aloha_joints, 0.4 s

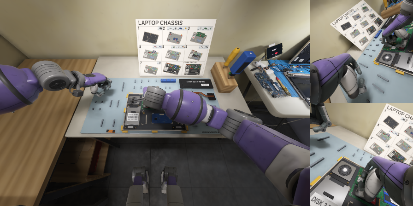R joints 67 20 -72 108 12 -82 79, 454 54 18, -3 19 -98, 100 1 -3, 6, tips 18 31 107, 18 61 108, 6 45 63, -10 43 56. L joints 92 74 -86 116 61 -39 22, 474 250 84, 0 0 -100, -87 50 0, 5, tips 18 -32 106, 18 -62 108, 7 -43 74, -10 -40 66. Torso joints 408. Base. Head 0 60. Camera 161 0 511, 50 0 -87, 0 -100 0
[1.608, 1.298, -1.500, 2.029, 1.061, -0.680, 0.375, 0.05, 0.018, -0.032, 0.106, 0.018, -0.062, 0.108, 0.007, -0.043, 0.074, -0.010, -0.040, 0.066, 1.165, 0.345, -1.254, 1.890, 0.204, -1.428, 1.374, 0.07, 0.018, 0.031, 0.107, 0.018, 0.061, 0.108, 0.006, 0.045, 0.063, -0.010, 0.043, 0.056, 0.408, 0.000, 0.000, 0.000, -0.001, 1.048]

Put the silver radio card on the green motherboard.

[1.608, 1.298, -1.500, 2.029, 1.061, -0.680, 0.376, 0.05, 0.018, -0.032, 0.106, 0.018, -0.062, 0.108, 0.007, -0.043, 0.074, -0.010, -0.039, 0.065, 1.160, 0.345, -1.256, 1.882, 0.198, -1.419, 1.374, 0.00, 0.018, 0.036, 0.104, 0.019, 0.054, 0.105, 0.006, 0.045, 0.063, -0.010, 0.042, 0.056, 0.408, 0.000, 0.000, 0.000, -0.002, 1.047]
